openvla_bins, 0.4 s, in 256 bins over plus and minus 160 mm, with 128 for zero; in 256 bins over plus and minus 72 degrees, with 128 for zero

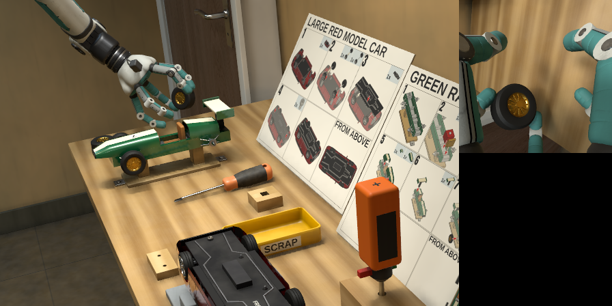R -125 -115 1766, 79 61 9, -46 50 73, 100, tips 0 -58 146, 55 -18 147, 34 47 147, -34 48 147, -55 -18 146. Base. Camera 628, -11 -92 -38

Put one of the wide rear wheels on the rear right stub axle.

134 135 119 173 169 147 159 128 128 128 128 128 128 128 128 128 128 128 128 128 128 128 128 128 128
